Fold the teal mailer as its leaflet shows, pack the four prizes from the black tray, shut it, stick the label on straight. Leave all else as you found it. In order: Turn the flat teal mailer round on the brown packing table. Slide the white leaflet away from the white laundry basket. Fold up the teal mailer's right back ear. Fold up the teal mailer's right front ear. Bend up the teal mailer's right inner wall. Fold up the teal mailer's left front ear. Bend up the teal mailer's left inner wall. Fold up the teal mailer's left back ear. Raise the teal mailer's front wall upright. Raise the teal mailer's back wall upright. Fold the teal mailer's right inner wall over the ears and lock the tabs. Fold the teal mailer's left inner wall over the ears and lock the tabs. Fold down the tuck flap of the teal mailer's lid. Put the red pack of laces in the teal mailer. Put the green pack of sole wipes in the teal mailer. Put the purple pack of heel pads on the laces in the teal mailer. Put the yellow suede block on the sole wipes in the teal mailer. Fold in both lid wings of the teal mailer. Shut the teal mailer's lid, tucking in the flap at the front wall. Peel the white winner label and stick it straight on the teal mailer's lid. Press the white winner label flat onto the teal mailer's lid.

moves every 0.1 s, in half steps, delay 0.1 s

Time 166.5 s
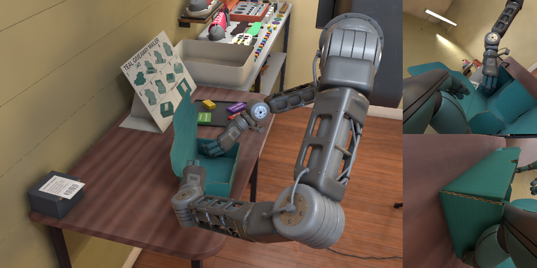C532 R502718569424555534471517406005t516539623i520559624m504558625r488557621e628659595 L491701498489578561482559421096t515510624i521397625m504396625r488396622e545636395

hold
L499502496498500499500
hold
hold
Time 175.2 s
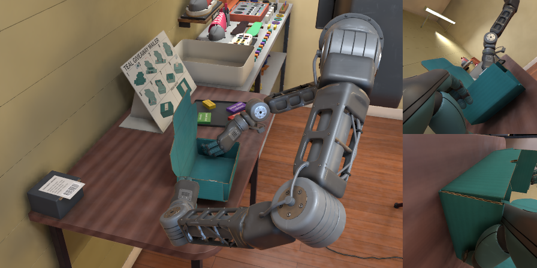C532 R502718569424555534471517406004t516539623i520559624m504558625r487556621e628659595 L486704483490578561482559421052t515487624i520420625m504420625r488419621e545632391

L497500495500500500500
L501500498
hold
hold
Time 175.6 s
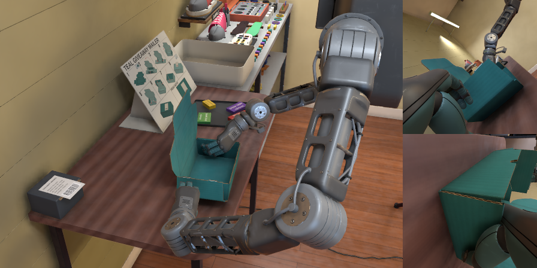C532 R502718569424555534471517406004t516539623i520559624m504558625r487556621e628659595 L486706483490576564483562423052t515487624i520420625m504420625r488419621e546635393

hold
L507492525502500501500e510514507
L512484550504500499500e514522515
L514482561504500499500
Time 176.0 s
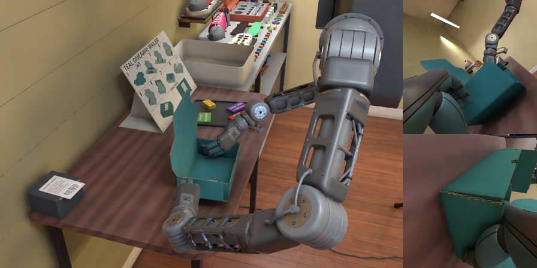C532 R502718569424555534471517406004t516539623i520559624m504558625r487556621e628659595 L488705487490576564482562424052t515487624i520420625m504420625r488419621e547636394

L510480560504500499500
L514488567506500500500
L516498570507500498500
L515504566507500498500i501499501e496528532
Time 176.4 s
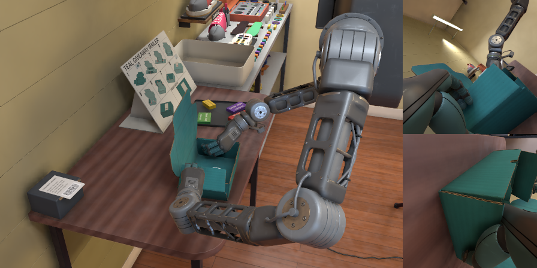C532 R502718569424555534471517406004t516539623i520559624m504558625r487556621e628659595 L491702502490573567483566426052t515487624i520420625m504420625r488419621e548641398

L514508557e493522529
L510508543493500502500
L507506532482500505500t500499500r500502500
L502506520476496509500t500493500i500504500m500502500r500506500
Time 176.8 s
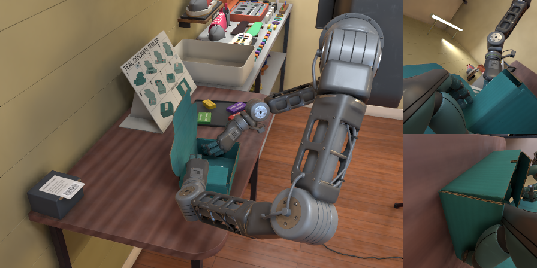C532 R502718569424555534471517406004t516539623i520559624m504558625r487556621e628659595 L493703513490574566483564425053t515487624i521419626m504420625r488419621e546645404

L500510513475494513500t501492500
L501512511476494516500i499505499
L499512510476494516500t500494500i500505499m500502500r500503500
L500512506478494518500t500495499i500505499m500503499r500503500
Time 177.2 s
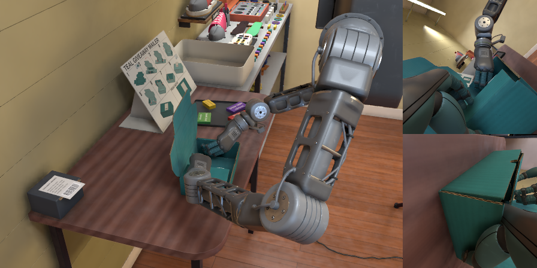C532 R502718569424555534471517406004t516539623i520559624m504558625r487556621e628659595 L493706516480584551481548414044t515481624i521422625m504422625r488425621e541641402

L501510503481494521500t500494500m500503500r500503500
L501508503486496517500t500495499i500504500r500502500e450462499
L500506500490498512500m500502500r500502500e451464501
L501504503493500508500t500494499i500504500r499502500e478486504
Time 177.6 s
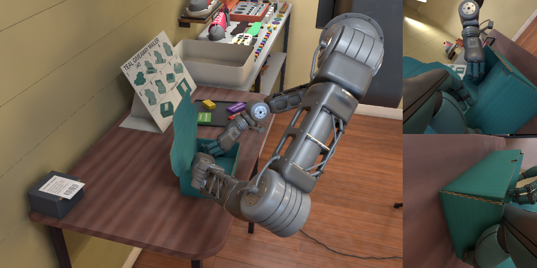C532 R502718569424555534471517406004t516539623i520559624m504558625r487556621e628659595 L493708516467586539479533408039t515479624i521425625m504425625r488428621e531634401

L503504503493500508500m500502500
L503508503492498512500r500502500e537532503
L499512502494494519500e557546505
L497514501495492523500t500493499e570554510
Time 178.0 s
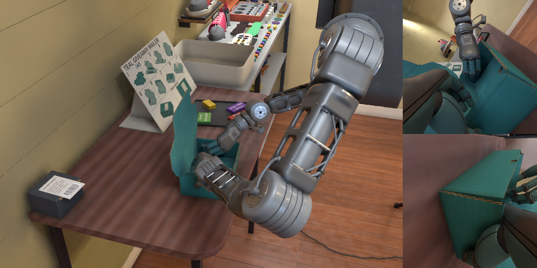C532 R502718569424555534471517406004t516539623i520559624m504558625r487556621e628659595 L493709516459584534478527406037t515479624i521427625m504427625r487430621e532634401

L496516501496492526500t500492499i500502500m500501500e575554513
L494518500496494526500t501491499i500502500
L494524498497494524500t501489499i500503500
L494530498497494522500t501488498i500505499m500503499r500501500
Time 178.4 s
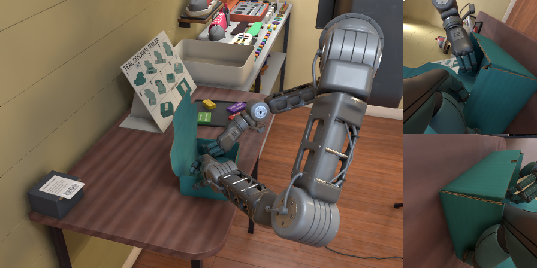C532 R502718569424555534471517406004t516539623i520559624m504558625r487556621e628659595 L492711516442576530478521405035t515477624i521428625m504428625r488431621e546644403

L496532501498496520500t501491499i500504500m500502500
L497528501499496516500t503495499i500501500m500501500
Lt503497500i500498501m500499501
L501510498t504498500i500498500m500498500
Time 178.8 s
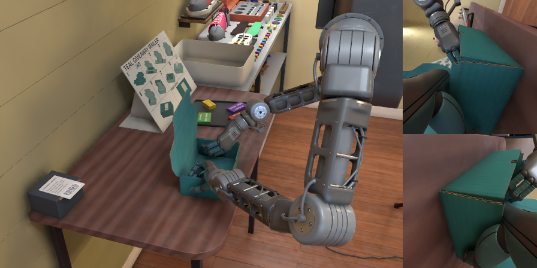C532 R502718569424555534471517406004t516539623i520559624m504558625r487556621e628659595 L490715517431567528478518404032t512477624i521430625m504430625r488432621e556650407

Lt504498500
Lt503498500i500499500
Lt502499500
L501514496498500499500
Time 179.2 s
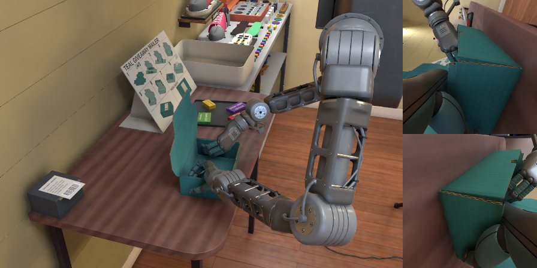C532 R502718569424555534471517406004t516539623i520559624m504558625r487556621e628659595 L490715517431567528478518404036t514479624i521427625m504428625r488432621e557651408

L501526496499498502500
L503530499500498506500
L504530499501498509500t502497500
L507532498499498510500t501494499i500503499
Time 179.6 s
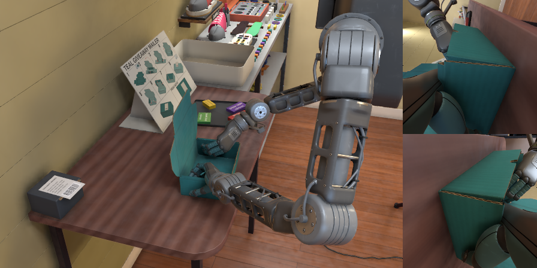C532 R502718569424555534471517406004t516539623i520559624m504558625r487556621e628659595 L490717518429565529478518404038t514481624i521427626m504428625r488432621e558652409

L508532501494498511500t501491499i500504499m500501500
L508532502494498513500t501489498i500505499
L508530502495498515500t502486498m500502500
L508528502493498515500t503485498i500503500
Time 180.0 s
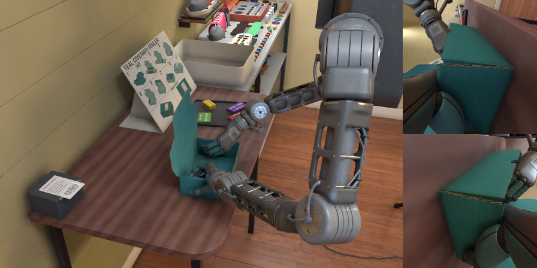C532 R502718569424555533471517406004t516539623i520559624m504558625r487556621e628659596 L490718518428564526478514403038t513482624i521431625m504429625r488432621e561654411

L507528504493500515500
L509526505496500513500t503487499
Lt503490499i500498500m500499500
Lt503497501i500495501m500498501r500495500
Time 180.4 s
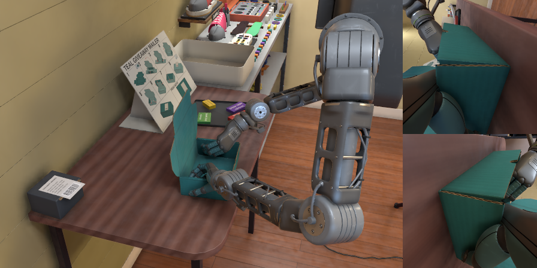C532 R502718569424555533471517406004t516539623i520558624m504558624r487556621e628659596 L490718518426563523477508403035t513481624i521433625m504430625r488432621e563655413

Lt503497500
Lt503495500
Li500501500m500501500r500500501
L508520501t502496500i500506500m500506500r500504500
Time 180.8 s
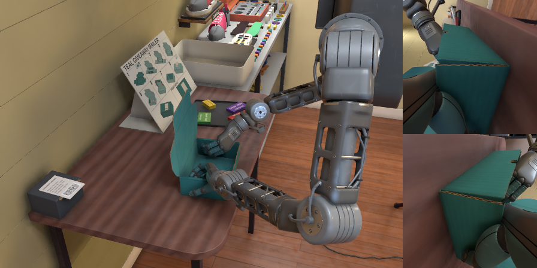C532 R502718569424555533471517406004t516539623i520558624m504558625r487556621e628659596 L490718518426563524476509403040t514483625i521428626m504428626r488427621e562655412

L506512494499496510500
L506506489494494511500t501497500i500506500m500506500r500505500
L504502487492494512500i500506500m500506500r500504500
L502500486493496510500i500506500m499506500r500504500
